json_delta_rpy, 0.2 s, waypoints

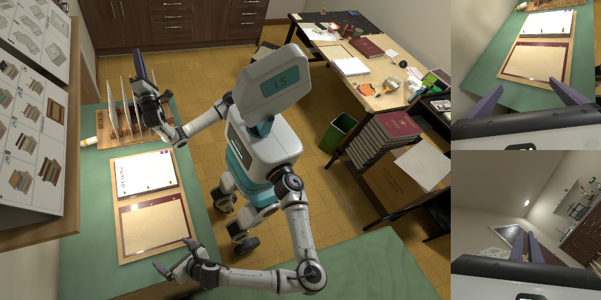R 426 -366 582, -8 -91 40, -45 -33 -83, 11. L 521 235 124, 32 -62 -72, -94 -31 -15, 128. Base. Camera 541 496 1151, -33 -49 -80, -90 42 12

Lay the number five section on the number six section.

{"right": {"position": {"x": 25.0, "y": -26.1, "z": -38.9}, "rotation": {"roll": 8.3, "pitch": 9.6, "yaw": -0.5}}}
